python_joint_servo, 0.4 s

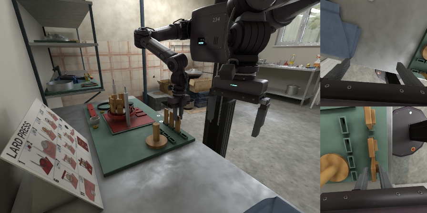R joints 81 11 -113 101 -66 -14 99, 349 1 112, 0 1 -100, -99 17 0, 24. L joints 112 53 -124 93 -73 12 128, 505 330 265, 0 0 -100, 0 -100 0, 110. Torso joints 863. Base. Camera 882 474 451, -61 -70 -36, -76 66 0
right.servo_j([1.413, 0.194, -1.979, 1.764, -1.159, -0.240, 1.725])
right.gripper.move(0.024)
left.servo_j([1.956, 0.931, -2.163, 1.629, -1.279, 0.209, 2.232])
left.gripper.move(0.110)
torso.move(0.863)
base.move(0.000, 0.000, 0.000)

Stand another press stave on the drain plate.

right.servo_j([1.413, 0.195, -1.978, 1.766, -1.159, -0.242, 1.726])
right.gripper.move(0.000)
